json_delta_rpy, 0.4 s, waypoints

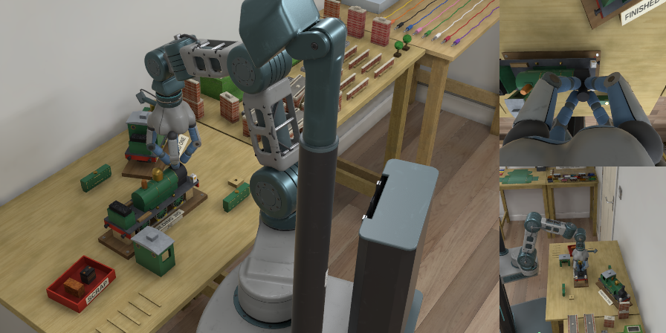R 417 -280 137, 0 0 -100, -88 -47 0, 19, tips 0 -18 157, 18 0 157, 0 20 157, -19 0 158. Base. Camera -258 888 1121, 30 -74 -60, -93 -37 -1

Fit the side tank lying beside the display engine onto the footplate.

{"arm": {"position": {"x": 9.1, "y": 0.7, "z": 44.9}, "rotation": {"roll": 0.0, "pitch": -0.1, "yaw": 12.4}, "grip": 0.61, "thumb": {"thumb_x": 0.0, "thumb_y": -40.3, "thumb_z": 1.3}, "index": {"index_x": 41.6, "index_y": 0.0, "index_z": 0.3}, "middle": {"middle_x": 0.0, "middle_y": 40.8, "middle_z": 0.4}, "ring": {"ring_x": -40.9, "ring_y": 0.0, "ring_z": 0.2}}, "base": {"forward": -0.1, "left": 0.0, "turn_left": 0.0}}
